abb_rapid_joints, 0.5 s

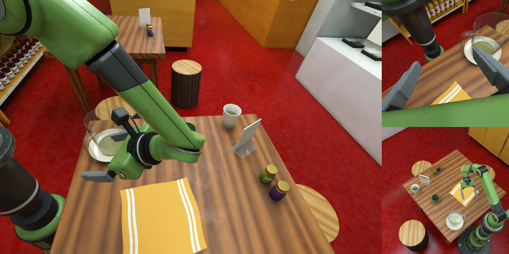R joints 13 54 90 -133 -111 -139, 277 -16 207, -74 37 -56, 42 91 5, 104. Camera 409 -307 593, 16 68 -71, 99 -15 8
MoveAbsJ [12.9,53.9,90.2,-132.6,-110.9,-139.4], vmax, fine, tool0;
g_MoveTo 103.6;

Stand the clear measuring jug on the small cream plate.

Stop;
